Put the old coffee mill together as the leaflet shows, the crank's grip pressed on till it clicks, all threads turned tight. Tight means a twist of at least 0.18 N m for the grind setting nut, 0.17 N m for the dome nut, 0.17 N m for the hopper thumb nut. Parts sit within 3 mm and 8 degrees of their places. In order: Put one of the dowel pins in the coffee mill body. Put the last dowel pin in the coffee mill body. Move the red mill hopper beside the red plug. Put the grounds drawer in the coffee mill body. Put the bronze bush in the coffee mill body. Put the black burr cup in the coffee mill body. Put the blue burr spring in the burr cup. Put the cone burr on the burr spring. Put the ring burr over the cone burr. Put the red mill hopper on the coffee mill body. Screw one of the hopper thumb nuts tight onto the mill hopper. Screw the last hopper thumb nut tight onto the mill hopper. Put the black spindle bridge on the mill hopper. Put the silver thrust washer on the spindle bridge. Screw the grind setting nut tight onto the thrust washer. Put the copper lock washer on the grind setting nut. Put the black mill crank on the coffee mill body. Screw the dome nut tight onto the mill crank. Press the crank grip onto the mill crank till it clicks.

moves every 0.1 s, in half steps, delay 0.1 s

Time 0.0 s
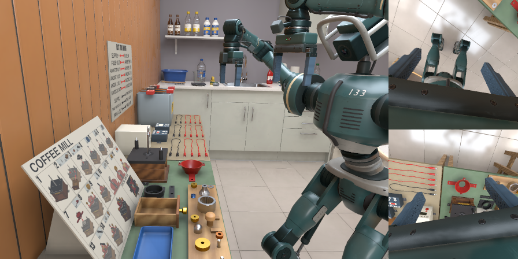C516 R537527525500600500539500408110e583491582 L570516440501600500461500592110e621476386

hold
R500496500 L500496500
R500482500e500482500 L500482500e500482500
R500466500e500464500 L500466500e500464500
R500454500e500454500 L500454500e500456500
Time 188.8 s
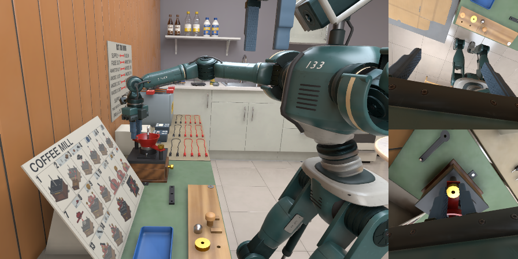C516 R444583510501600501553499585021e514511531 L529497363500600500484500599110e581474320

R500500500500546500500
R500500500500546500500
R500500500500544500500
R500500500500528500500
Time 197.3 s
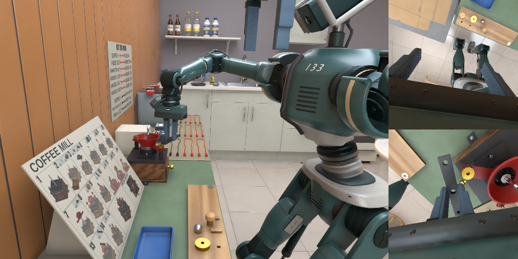C516 R478572487500600500409500541017e525504545 L529496363500600500484500599110e581475320

R436438538502532499500
R431446531500530500500
R434458528500528500500
R446480522501524502500
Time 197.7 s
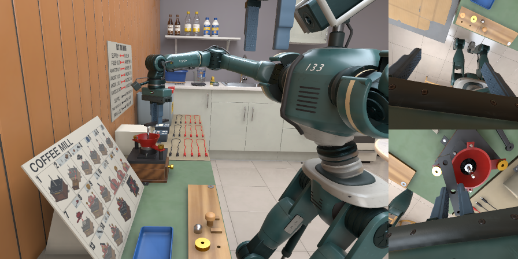C516 R464560494501600500421501561017e522501541 L529496363500600500484500599110e581475320

R461500516501516502500
R477518512501508502500
R489524505500504500500
R496516502500502500500
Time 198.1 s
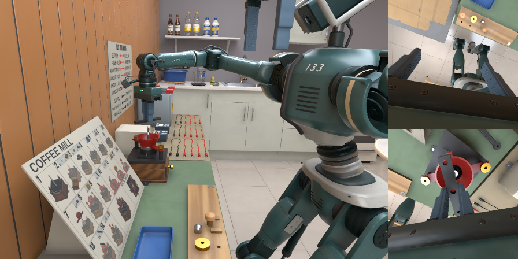C516 R458563496500600500426500568017e520502539 L529497363500600500484500599110e581475320

hold
hold
hold
R500508500e499494498
R501516502503500501500
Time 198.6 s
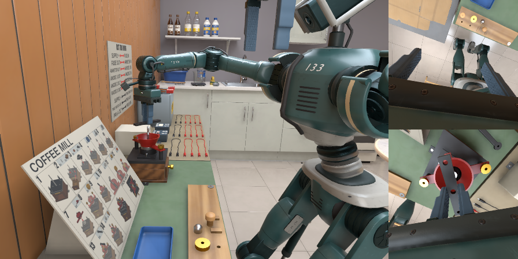C516 R458564496500600500427500568017e520502539 L529496363500600500484500599110e581474320

R503518501
R502516499
R500518500
R500522500
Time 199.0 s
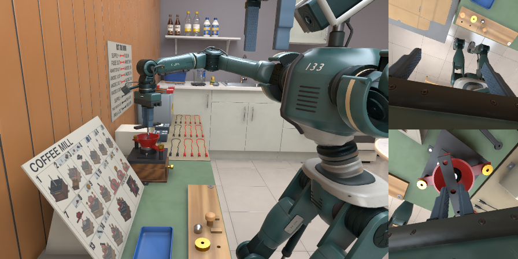C516 R458568497500600501427499568017e520503539 L529497363500600500484500599110e581474320

R500524500
R500522500
R500512500
hold
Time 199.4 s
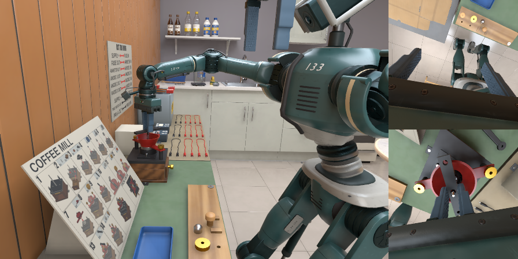C516 R458573497500600501427499568017e519505539 L529497363500600500484500599110e581474320

hold
R500500500
R500504500
R500508500
R500508500
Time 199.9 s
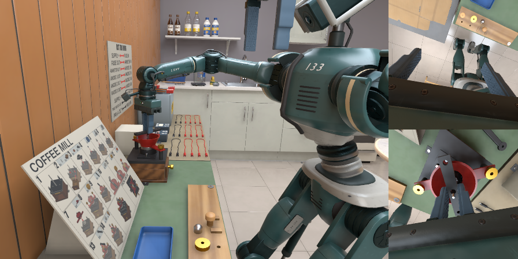C516 R458574497500600501427499568017e519505539 L529497363500600500484500599110e581474320

R500508500
R500508500
R500508500
R500508500
